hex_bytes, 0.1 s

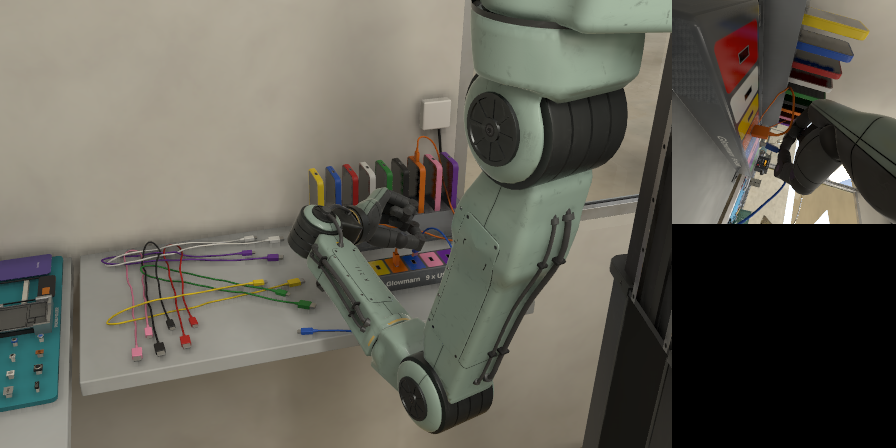R 152 672 1216, 92 37 14, -10 -11 99, 0, tips 23 48 129, 26 63 131, 8 55 75, -14 52 67. Camera 1612, 0 47 88, 100 1 0

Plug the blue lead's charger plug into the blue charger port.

8058027FB7B18097E0FFF800800800800800800800800800800800800
